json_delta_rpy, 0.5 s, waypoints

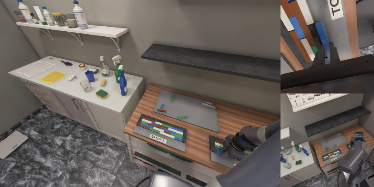R 406 -182 858, 0 0 -100, -100 -3 0, 15. Base. Camera 16 186 1535, 67 29 -68, 40 -92 0

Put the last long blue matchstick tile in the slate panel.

{"arm": {"position": {"x": 4.8, "y": 0.4, "z": -10.4}, "rotation": {"roll": -0.1, "pitch": 0.2, "yaw": -0.2}, "grip": 0.00}, "base": {"forward": 0.0, "left": -0.1, "turn_left": 0.0}}
